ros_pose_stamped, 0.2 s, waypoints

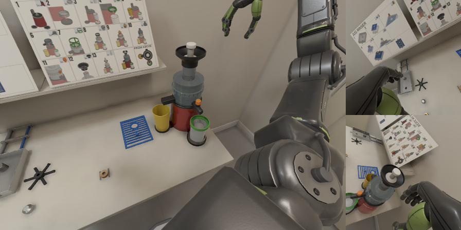R 356 -572 455, 3 0 -100, 88 47 3, 51, tips 15 14 124, 21 80 126, 4 79 126, -13 80 122, -27 82 109. L 414 193 423, 0 0 -100, -100 0 0, 96, tips 15 12 123, 21 -106 124, 4 -106 125, -13 -107 122, -28 -104 102. Base. Head -40 46. Camera 83 -54 605, 53 -45 -72, -64 -77 0
right_pose: {position: {x: 0.3560, y: -0.5718, z: 0.4550}, orientation: {x: 0.514, y: 0.858, z: 0.008, w: 0.014}}
right_gripper: {position: 0.0506}
right_thumb: {thumb_x: 0.0151, thumb_y: 0.0139, thumb_z: 0.1244}
right_index: {index_x: 0.0213, index_y: 0.0798, index_z: 0.1257}
right_middle: {middle_x: 0.0037, middle_y: 0.0792, middle_z: 0.1259}
right_ring: {ring_x: -0.0129, ring_y: 0.0798, ring_z: 0.1218}
right_little: {little_x: -0.0275, little_y: 0.0817, little_z: 0.1094}
left_pose: {position: {x: 0.4138, y: 0.1929, z: 0.4232}, orientation: {x: -0.705, y: 0.709, z: 0.001, w: 0.001}}
left_gripper: {position: 0.0960}
left_thumb: {thumb_x: 0.0150, thumb_y: 0.0120, thumb_z: 0.1231}
left_index: {index_x: 0.0211, index_y: -0.1057, index_z: 0.1242}
left_middle: {middle_x: 0.0040, middle_y: -0.1062, middle_z: 0.1253}
left_ring: {ring_x: -0.0125, ring_y: -0.1069, ring_z: 0.1215}
left_little: {little_x: -0.0281, little_y: -0.1044, little_z: 0.1022}
base: {forward: 0.0000, left: 0.0000, turn_left: 0.000}
head: {pan: -0.698, tilt: 0.798}

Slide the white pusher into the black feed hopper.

right_pose: {position: {x: 0.3542, y: -0.5736, z: 0.4545}, orientation: {x: 0.514, y: 0.857, z: 0.007, w: 0.013}}
right_gripper: {position: 0.0509}
right_thumb: {thumb_x: 0.0144, thumb_y: 0.0141, thumb_z: 0.1244}
right_index: {index_x: 0.0213, index_y: 0.0798, index_z: 0.1258}
right_middle: {middle_x: 0.0037, middle_y: 0.0791, middle_z: 0.1259}
right_ring: {ring_x: -0.0129, ring_y: 0.0799, ring_z: 0.1219}
right_little: {little_x: -0.0277, little_y: 0.0812, little_z: 0.1092}
left_pose: {position: {x: 0.4137, y: 0.1930, z: 0.4232}, orientation: {x: -0.705, y: 0.709, z: 0.000, w: 0.000}}
base: {forward: 0.0000, left: 0.0001, turn_left: 0.000}
